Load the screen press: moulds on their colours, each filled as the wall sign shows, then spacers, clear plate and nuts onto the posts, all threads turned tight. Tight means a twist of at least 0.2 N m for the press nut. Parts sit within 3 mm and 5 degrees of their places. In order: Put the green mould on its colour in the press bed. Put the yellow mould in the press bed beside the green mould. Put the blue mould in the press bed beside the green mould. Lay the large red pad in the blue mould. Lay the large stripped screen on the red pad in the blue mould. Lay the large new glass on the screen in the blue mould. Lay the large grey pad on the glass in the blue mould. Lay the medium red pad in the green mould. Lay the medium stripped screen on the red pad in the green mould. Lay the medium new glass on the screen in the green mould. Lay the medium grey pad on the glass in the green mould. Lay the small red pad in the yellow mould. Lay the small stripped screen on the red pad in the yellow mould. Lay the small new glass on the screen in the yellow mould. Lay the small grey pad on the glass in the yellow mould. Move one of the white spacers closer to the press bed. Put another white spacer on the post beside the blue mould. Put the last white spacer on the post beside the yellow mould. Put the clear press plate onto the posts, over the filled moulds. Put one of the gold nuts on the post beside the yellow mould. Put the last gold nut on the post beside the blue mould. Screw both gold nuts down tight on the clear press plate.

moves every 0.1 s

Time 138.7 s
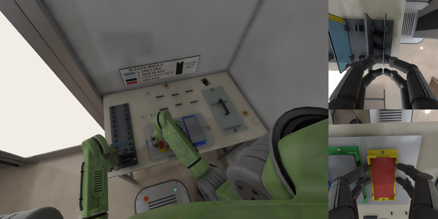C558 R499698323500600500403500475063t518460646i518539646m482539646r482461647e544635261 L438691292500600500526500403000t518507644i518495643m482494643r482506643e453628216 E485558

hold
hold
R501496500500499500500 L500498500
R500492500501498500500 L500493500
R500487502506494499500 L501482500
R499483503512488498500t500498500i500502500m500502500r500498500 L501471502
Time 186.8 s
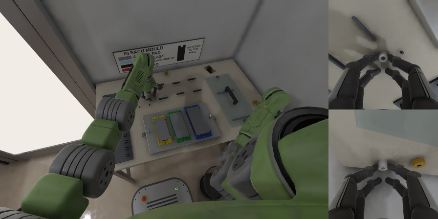C558 R648669359553579531450500587016t518484646i518516646m482511645r482490645e565635282 L478671382500600500450500413014t518515647i518484646m482489645r482510645e463596307 E485558

Rt501500500i500499500m500501501r500499501 L499499498t500487494i500519492m500515493r500484493
Rt500503499i500494498m500498500r500502500 Lt500488495i500517493r500489495
Rt500508497i500487495m500492497r500508497 Lt500487495i500518493r500491496
Rt500512495i500482492m500486493r500514493
Ri500483493 Lt500488495
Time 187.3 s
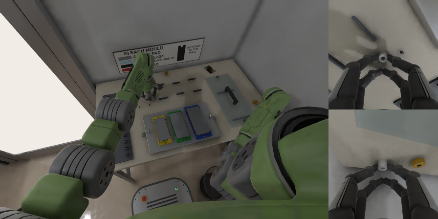C558 R648669359553579531450500587013t518485646i518514646m482506644r482495644e565635282 L478671382500600500450500413013t518514646i518485646m482494643r482505643e463596307 E485558

Rt500513495i500483493m500488495r500512495
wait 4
L499498498
hold
hold
hold
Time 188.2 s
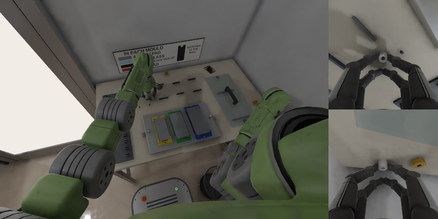C558 R648669359553579531450500587013t518485646i518515646m482506644r482495644e565635282 L478671382500600500450500413013t518514646i518485646m482494643r482505643e463596306 E485558

R499497499e500496501 L499497497e500495501
R499490499e500488500 L499490498e500487501
R500481499e501480501 L499482498e501480502
R500477498e501477501 L499476498e500475501
R499477498e501478501 L499478497e500476501
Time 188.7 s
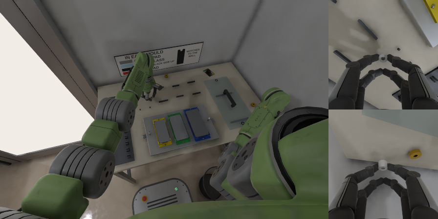C558 R648669359553579531450500587013t518485646i518515646m482506644r482495644e565637282 L478672382500600500450500413013t518514646i518485646m482494643r482505643e463597306 E485558

R499483498e500484501 L499483498e500483501
R499492499e501492501 Le500492501
hold
hold
hold
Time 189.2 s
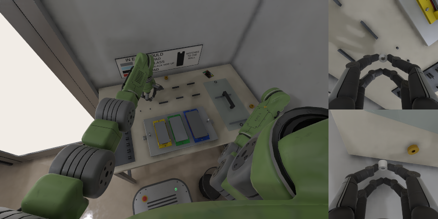C558 R648669359553579531450500587013t518485646i518515646m482506644r482495644e565635282 L477672382500600500450500413013t518514646i518485646m482494643r482505643e463596306 E485558

hold
R492495497500501500500 L499494490500497500500
R482492496500502500500 L499490480500493500500
R467490494500503500500 L498487465500488500500
R455489492500504500500 L498485453500483500500
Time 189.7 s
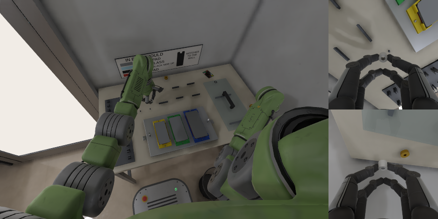C558 R638667357554579529453500588013t518485646i518515646m482506644r482495644e561636279 L477668372500600500462500408013t518514646i518485646m482494643r482505643e462604298 E485558

R446490491500505500500 L498485443500479500500
R441491491500505500500 L499487437499477500500
R438494490500505501500 L499490434499476500500
R438495490500506501500 L499494434499476500500
R438496491500506500500 L499500436498477500500
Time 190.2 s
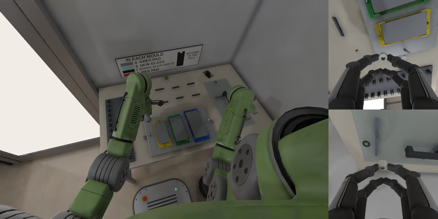C558 R607663353557579524461500592013t518485646i518515646m482506644r482495644e549639270 L477663340500600502502502400013t518514646i518485646m482494643r482505643e458619270 E485558

R437497491500506500500e492501492 L499505441498478500500e491512450
R437498491500506501500 L499509455499482500500
R438499491500505501500 L499510471499488500500
R439501491500505500500 L500507485498494500500
R443503492500505500500
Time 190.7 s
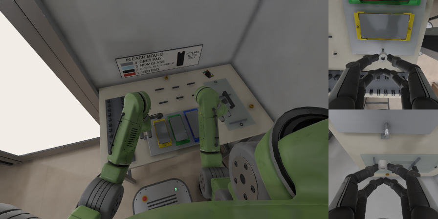C558 R575662349559578519471499596013t518485646i518515646m482506644r482495644e545639265 L477666323500600500525500403013t518514646i518485646m482494643r482505643e455624252 E485558

R456505493499504500500i501483493
R471505495499503501500i501483493
R485503497i501483493
R494501498i501483493
Ri501483493
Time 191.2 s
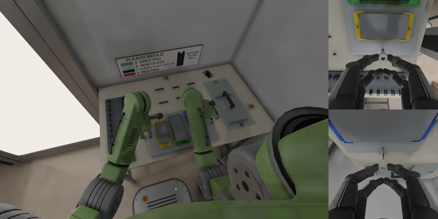C558 R564664347559579516474500597013t518485646i518515646m482506644r482495644e543639265 L477666323500600500525500403013t518514646i518485646m482494643r482505643e455624252 E485558

Ri501483493
Ri501483493
Ri502483493
R500499499i502483493
Ri502483493
Ri502483493 L500500499
Ri502483493 L500500500
Ri502483493
Ri502483493
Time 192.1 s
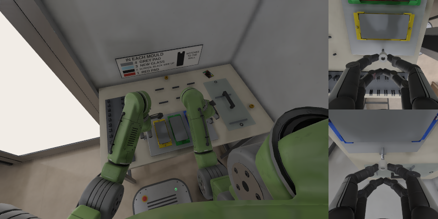C558 R564664347559579516474500597013t518485646i518515646m482506644r482495644e543639265 L477666323500600500525500403013t518514646i518485646m482494643r482505643e455624252 E485558

Ri502483493
Ri502483493
R500500499i502483493 L500500499
R501501500i502483493 L501502499
R501503500i502483493 L501504498
R501505500i502483493 L501505498
R501505499i502483493 L500505499
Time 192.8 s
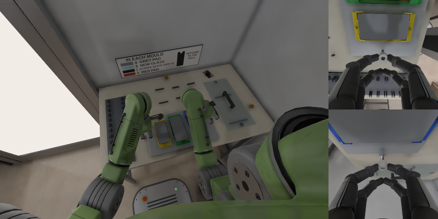C558 R565666347559579516474500597013t518485646i518515646m482506644r482495644e543639265 L477668323500600500525500403013t518514646i518485646m482494643r482505643e455625252 E485558

R501504499i502483493 L499505499
R500505499i502483493 L499505499
R500505499i502483493 L500505499
R500505499i502483493 L500505499
R500505499i502483493 L500505499
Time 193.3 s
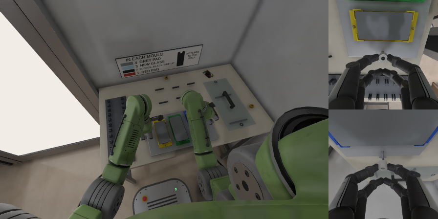C558 R565668347559579516474500597013t518485646i518515646m482506644r482495644e543640264 L477671323500600500525500403013t518514646i518485646m482494643r482505643e455626252 E485558

R499505499i502483493 L500505499
R500505499i502483493 L500505499
R500505499i502483493 L500505499
R500505499i502483493 L500505499
R500506499i502483493 L500506499
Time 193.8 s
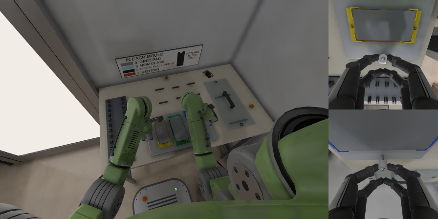C558 R565672347559579516474500597013t518485646i518515646m482506644r482495644e544640264 L477674323500600500525500403013t518514646i518485646m482494643r482505643e455628252 E485558

R500505499i502483493 L500506499
R500505499i502483493 L500505499
R499505499i502483493 L500505499
R499505499i502483493 L500505499
R500505499i502483493 L500504499
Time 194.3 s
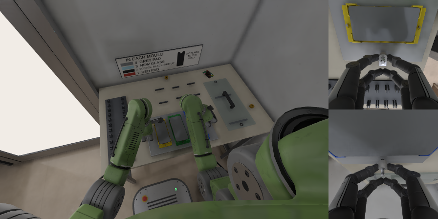C558 R565675347559579516474500597013t518485646i518515646m482506644r482495644e544641263 L477677323500600500525500403013t518514646i518485646m482494643r482505643e455629251 E485558

R500504499t500507497i502489496m500493496r500507496 L500503499t500493498i500512496m500505498r500495498
Rt500501500i500498500m500499500r500501500 L500502499t500499500i500502500m500501500r500499500
Rt500499500i500501500m500501500r500499500 Lt500501500i500499500m500499500r500501500
R500499499t500499500i500501500m500501500r500499500 Lt500501500i500499500m500499500r500501500
Rt500498500i500502500m500502500r500498500 Lt500502499i500498499m500498499r500502499
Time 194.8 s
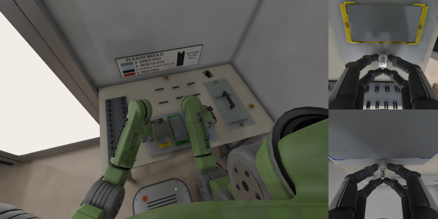C558 R565676347559579516474500597017t518483646i518517647m482508645r482493645e544641263 L477678323500600500525500403017t518516647i518483647m482492644r482507643e455629251 E485558

Rt500498500i500502500m500502500r500498500 Lt500502500m500497500r500503500
Rt500494500i500506500m500510501r500490501 Lt500505500i500495500m500492502r500509502
Rt500496500i500504500m500511501r500488501 Lm500490502r500511502
Rt500498500m500510501r500489501 Li500497500m500491502r500510502
Rm500506501 Lt500502500m500494502r500507502
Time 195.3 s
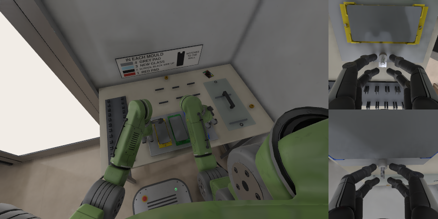C558 R565676347559579516474500597027t518478646i518521647m482518646r482482646e544641263 L477678323500600500525500403027t518521647i518478647m482482645r482517645e455629251 E485558

Lt500501500m500496501
Rm500502501
Lr500501500
Lr500501500
Rr500499501
R500498499 L500498499
R500495499 L500495499
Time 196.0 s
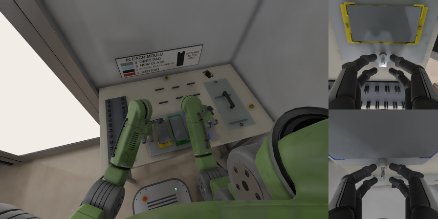C558 R565676347559579516474500597027t518478646i518521647m482522647r482478647e544641263 L477678323500600500525500403028t518522647i518478646m482478646r482522646e455629251 E485558

R500489500500499500500 L499488499
R502479502498497501500 L497478498
R507474506493492502500t500498500i500503500m500502500r500498500 L492470497
R515475514486483505500 L481468494
R523481522481474508500i500502500 L469470491
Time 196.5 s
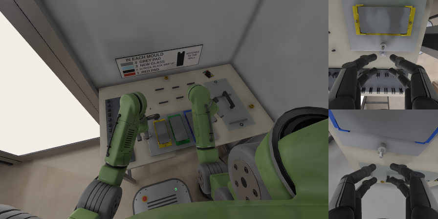C558 R569665352552584515457511589031t518476646i518524647m482523647r482476647e543638268 L472665322500600500525500403028t518522647i518478646m482478646r482522646e454625251 E485558

R528488528479468510500 L456477488
R531493531479464511500 L449485486
R532495532480463512500e509491525 L448493485e491489481
R532497532483461512500 L454499487
R532499532484460513500 L467502490500499501500
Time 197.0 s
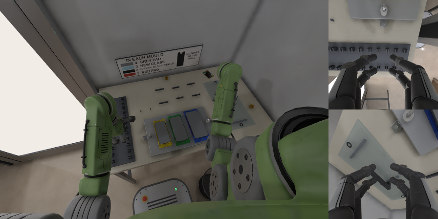C558 R585664368525597507409520536031t518476646i518524647m482524647r482476647e551630290 L448660316501600500525500403028t518522647i518478646m482478646r482522646e449619242 E485558

R532501532487460514500 L481504494
R530504530490461514500 L492502497500500501500
R526505525494466512500 L498501498
R517505517497475509500
R509504509499484506500
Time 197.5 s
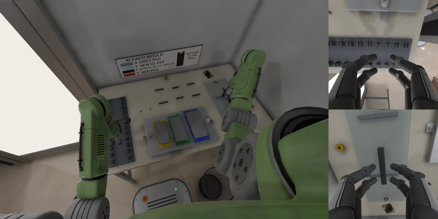C558 R597666381500600500403500478031t518476646i518524647m482524647r482476647e566616310 L444661314500600500526500403028t518522647i518478646m482478646r482522646e448620240 E485558

hold
hold
hold
hold
hold
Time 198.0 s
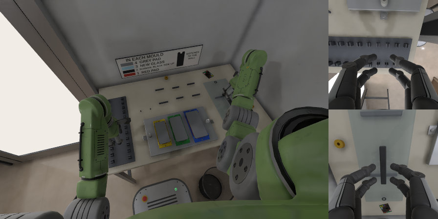C558 R598667382499600500403500474031t518476646i518524647m482524647r482476647e568615311 L444661314500600500526500403028t518522647i518478646m482478646r482522646e449620240 E485558

hold
R500502499
R499504498
R499508497
R500512497
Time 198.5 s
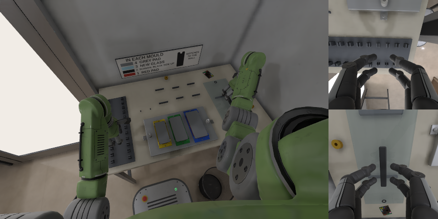C558 R598670381499600500403500474031t518476646i518524647m482524647r482476647e567616311 L444661314500600500526500403028t518522647i518478646m482478646r482522646e449620240 E485558

R500514497500501500500
R499513498
R499509499
R499505499
R500501499500500499500
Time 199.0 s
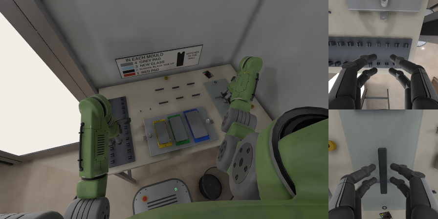C558 R598675381499600500403500475031t518476646i518524647m482524647r482476647e567618310 L444661314500600500526500403028t518522647i518478646m482478646r482522646e449620240 E485558

hold
R499499498
Rt500503500i500497500m500497500r500504500
Rt500508500i500491500m500491500r500510500
Rt500509500i500491500m500491500
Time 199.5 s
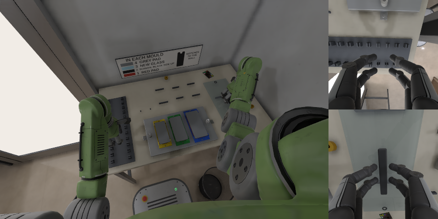C558 R598675381500600500403500475021t518482647i518519647m482519647r482482647e567618310 L444661314500600500526500403028t518522647i518478646m482478646r482522646e449620240 E485558

Rt500508498i500487496m500487496r500513496
Rt500501500i500498499m500498499r500503499
Rt500507497i500490496m500489496r500511496
Rt500519491i500474487m500473487r500528486
Rt500529484i500460475m500459474r500541474
Rt500530483i500459473m500458472r500542471
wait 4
R499496499
hold
hold
R499492499
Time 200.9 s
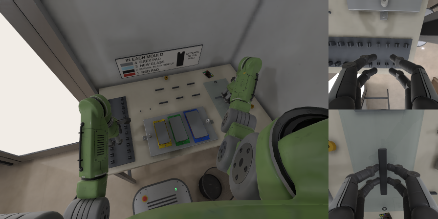C558 R598675381500600500403500475011t518487645i518514645m482514646r482487646e567618310 L444661314500600500526500403028t518522647i518478646m482478646r482522646e448620240 E485558

R499487499
R499476499500499500500
R496466497500498500500
R486461493500492500500
R474466486500485500500
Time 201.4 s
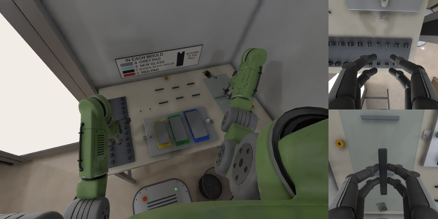C558 R594662379500600500405500468011t518487645i518514645m482514646r482487646e566615309 L444661314500600500526500403028t518522647i518478646m482478646r482522646e448620240 E485558

R460475478500477500500
R449484472500471500500
R444491469499468501500
R443495468499468501500
R444497468499468500500
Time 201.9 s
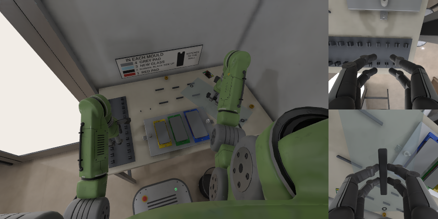C558 R568657365500600501434501424011t518487645i518514645m482514646r482487646e553617294 L444661314500600500526500403028t518522647i518478646m482478646r482522646e449620240 E485558

R444498468499468500500
R444499468499468501500
R444501467499468501500
R444502466499468501500e488495466 Le500501501
R445503466499468501500e491495468 Le500502501
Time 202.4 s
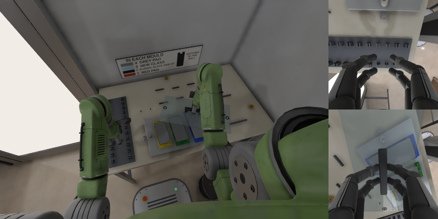C558 R539658348500600500486500401011t518487645i518514645m482514646r482487646e544618276 L444662314500600500526500403028t518522647i518478646m482478646r482522646e449621240 E485558

R449506466500469500500e495500471
R455509467500472500500e498505475
R468508474499479501500e500504482
R481505482499486501500e501502489
R491502490499493501500e501501494
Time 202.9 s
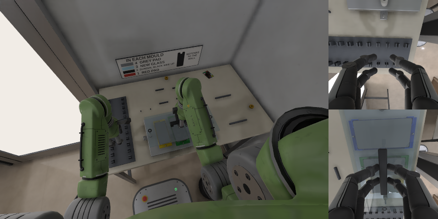C558 R522662336500600500525500403011t518487645i518514645m482514646r482487646e543619265 L444661315500600500526500403028t518522647i518478646m482478646r482522646e449621241 E485558

R497500496e500500498
Re500499500
R500498499500500500500
hold
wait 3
R501499499
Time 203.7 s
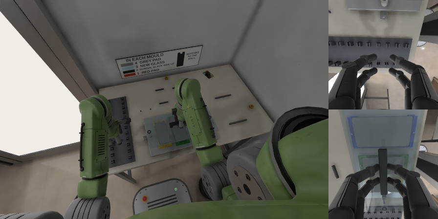C558 R521663335500600500526500403011t518487645i518514645m482514646r482487646e543619264 L444661314500600500526500403028t518522647i518478646m482478646r482522646e449621241 E485558

hold
hold
R500498499
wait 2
R500498499
R500499499
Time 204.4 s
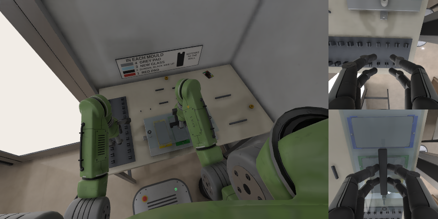C558 R522663336500600500526500403011t518487645i518514645m482514646r482487646e543620264 L444661314500600500526500403028t518522647i518478646m482478646r482522646e449621241 E485558

R500501499
R499502498
R499503498
R500503499
R500503499
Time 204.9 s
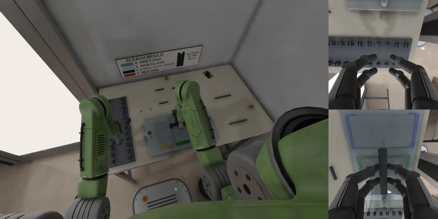C558 R521666335500600500526500403011t518487645i518514645m482514646r482487646e543621264 L444661314500600500526500403028t518522647i518478646m482478646r482522646e449621241 E485558

R500503499
R500504499
R500504499
R500503499
R500503499
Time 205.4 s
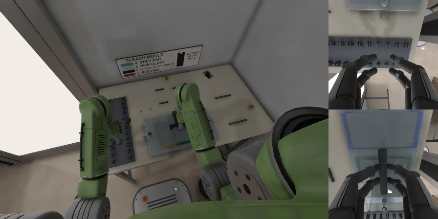C558 R521669335500600499526499403011t518487645i518514645m482514646r482487646e543623264 L444661314500600500526500403028t518522647i518478646m482478646r482522646e449621241 E485558

R500503499
R500505498
hold
R501506499
R500498500500500500500
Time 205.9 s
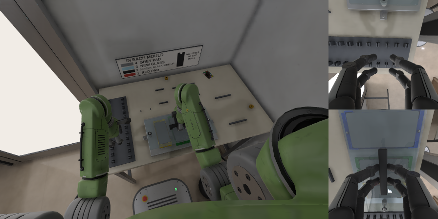C558 R521669336500600500526500403011t518487645i518514645m482514646r482487646e543623264 L444661315500600500526500403028t518522647i518478646m482478646r482522646e449621241 E485558

hold
hold
hold
hold
hold
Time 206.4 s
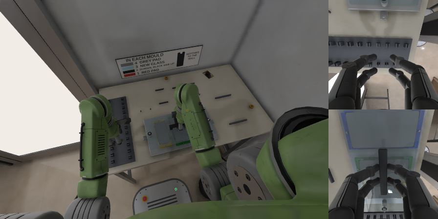C558 R521669336500600500526500403011t518487645i518514646m482514646r482487646e543623263 L444661314500600500526500403028t518522647i518478646m482478646r482522646e449621241 E485558

R500498499
R500500498
R500501498
R499501498
R499501498
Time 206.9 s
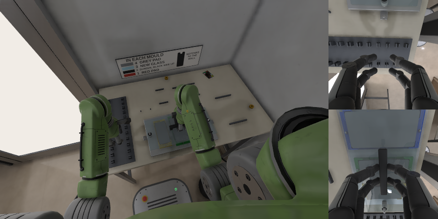C558 R521670335500600500526500403011t518487645i518514645m482514646r482487646e543624263 L444661314500600500526500403028t518522647i518478646m482478646r482522646e449621241 E485558

R499501498
R499502497
R499502497
hold
hold
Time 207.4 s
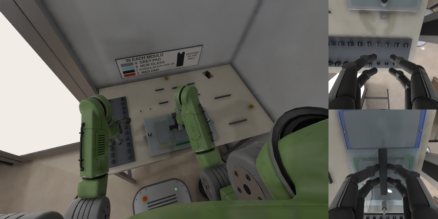C558 R521671335500600501526501403011t518487645i518514645m482514646r482487646e543624263 L444661315500600500526500403028t518522647i518478646m482478646r482522646e449621241 E485558

R500501497
hold
R501501497
R501501498
hold
R501501499
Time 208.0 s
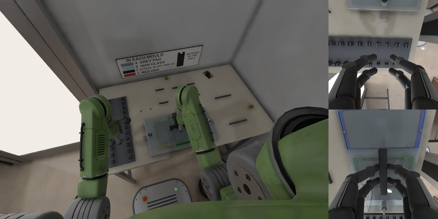C558 R522671335500600501526501403011t518487645i518514645m482514646r482487646e544624263 L444661315500600500526500403028t518522647i518478646m482478646r482522646e449621241 E485558

R500501499
hold
R500500498
hold
hold
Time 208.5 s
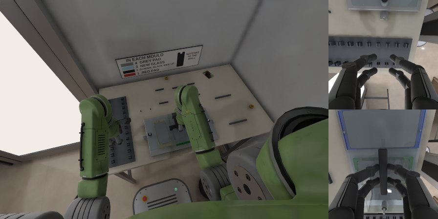C558 R522671335500600500526500403011t518487645i518514645m482514646r482487646e544624263 L444661315500600500526500403028t518522647i518478646m482478646r482522646e449621241 E485558

hold
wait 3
R500501499
hold
hold
hold
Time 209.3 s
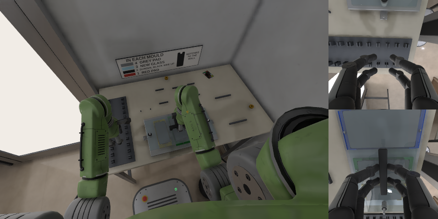C558 R522671335500600500526500403011t518487645i518514645m482514646r482487646e544624263 L444661315500600500526500403028t518522647i518478646m482478646r482522646e449621241 E485558

R500498499
hold
hold
R500498499
hold
R500497499
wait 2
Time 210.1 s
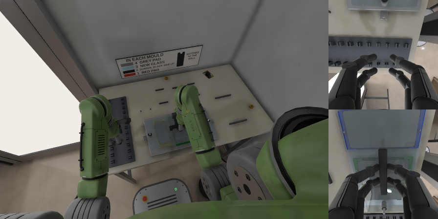C558 R522671335500600500526500403011t518487645i518514645m482514646r482487646e544624263 L444661314500600500526500403028t518522647i518478646m482478646r482522646e449621241 E485558

hold
R500499499t500520490i500471485m500470484r500529484
Rt500505498i500493497m500492497r500508497
Rt500499500i500501500m500501500r500499500
Rt500499500i500501500m500501500r500499500
R500500499t500499500i500501500m500501500r500499500
hold
Rt500497500i500502500m500502500r500498500
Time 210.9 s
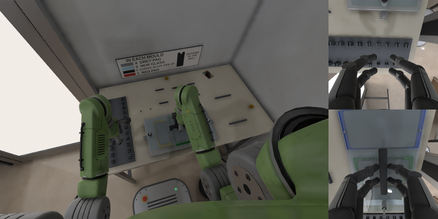C558 R522671335500600500526500403017t518484646i518517646m482517646r482484647e544624263 L444661315500600500526500403028t518522647i518478646m482478646r482522646e449621241 E485558

R500499498t500493500i500506500m500507500r500494500
R500495500500501500500r500494500
R499485505501504500500m500504500
R497478514504510501500t500497500i500504500m500503500r500496500
R494480530507519501500t500496500i500504500m500504500r500495500
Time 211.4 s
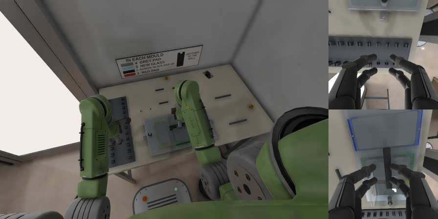C558 R521665340500600504515504401031t518476646i518524646m482524647r482477647e543623265 L444661315500600500526500403028t518522647i518478646m482478646r482522646e449621241 E485558

R492485545509526502500r500496500
R490493554511530504500
R489499558512532505500
R489502560513533506500
R489503560513533508500t500500501
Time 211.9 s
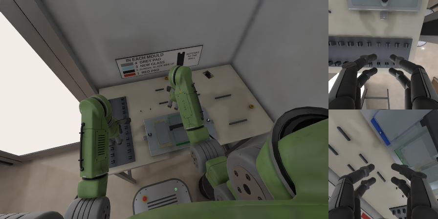C558 R515663370500597523459521411036t518473646i518526646m482527647r482474647e537626284 L444661314500600500526500403028t518522647i518478646m482478646r482522646e449621241 E485558

R489505559514533510500
R489506558514532511500
R489508558513532512500
R489508559513531514500
R489510559514530515500
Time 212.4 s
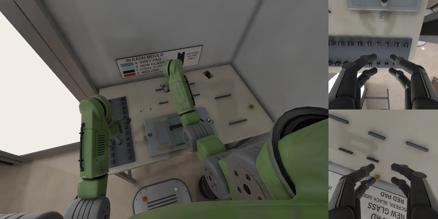C558 R509667402500590544414522454036t518473647i518526646m482527647r482473647e532626301 L444661314500600500526500403028t518522647i518478646m482478646r482522646e449621240 E485558

R489511558514529517500
R489513555514528518500
R491513549512525516500
R493512534509517512500
R496508520506510508500
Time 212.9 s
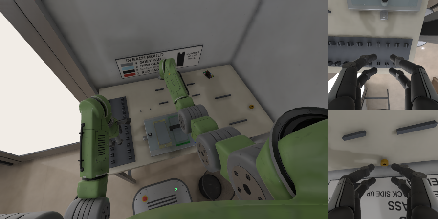C558 R505673427500580560400502497036t518473647i518526646m482527647r482473647e528619315 L444661314500600500526500403028t518522647i518478646m482478646r482522646e449621240 E485558

R499504507503505504500
hold
R500500498501500501500
hold
hold
